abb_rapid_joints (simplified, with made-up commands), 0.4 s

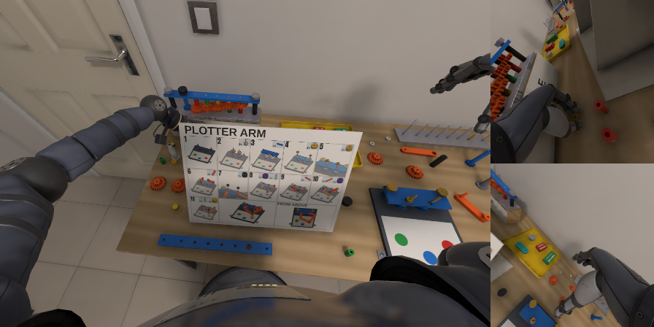R joints 45 122 -39 119 110 -51 8, 379 -479 1129, 0 0 -100, 100 0 0, 96, tips 15 -12 123, 21 106 124, 4 106 125, -13 107 122, -28 104 102. L joints 65 26 -79 62 -76 60 115, 591 84 815, 0 0 -100, -1 100 0, 11, tips 15 -30 125, 24 -56 126, 6 -56 126, -10 -40 66, -22 -39 59. Torso joints 696. Base. Camera 120 -10 1396, 55 -8 -83, -14 -99 0
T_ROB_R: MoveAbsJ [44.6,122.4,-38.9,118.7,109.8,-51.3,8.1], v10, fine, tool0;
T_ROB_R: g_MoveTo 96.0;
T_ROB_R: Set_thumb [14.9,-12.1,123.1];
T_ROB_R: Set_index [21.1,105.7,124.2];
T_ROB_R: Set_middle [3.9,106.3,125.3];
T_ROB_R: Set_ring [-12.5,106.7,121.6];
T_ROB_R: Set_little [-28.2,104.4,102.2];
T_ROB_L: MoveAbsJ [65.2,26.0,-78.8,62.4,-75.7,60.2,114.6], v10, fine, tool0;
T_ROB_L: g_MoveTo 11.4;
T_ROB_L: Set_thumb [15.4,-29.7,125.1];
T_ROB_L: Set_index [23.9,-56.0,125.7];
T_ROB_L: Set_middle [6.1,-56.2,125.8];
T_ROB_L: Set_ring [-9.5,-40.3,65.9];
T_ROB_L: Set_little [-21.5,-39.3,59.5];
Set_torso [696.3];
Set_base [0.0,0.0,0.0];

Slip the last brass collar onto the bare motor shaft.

T_ROB_R: MoveAbsJ [44.7,122.4,-38.9,118.7,109.8,-51.3,8.1], v10, fine, tool0;
T_ROB_R: Set_thumb [14.9,-12.0,123.1];
T_ROB_L: MoveAbsJ [68.7,28.5,-78.5,67.7,-75.6,62.3,119.6], v150, fine, tool0;
T_ROB_L: g_MoveTo 0.0;
T_ROB_L: Set_thumb [16.4,-48.1,119.3];
T_ROB_L: Set_index [21.9,-48.5,122.7];
T_ROB_L: Set_middle [6.1,-50.2,121.9];
T_ROB_L: Set_ring [-9.8,-40.2,60.8];
T_ROB_L: Set_little [-20.5,-39.9,55.7];
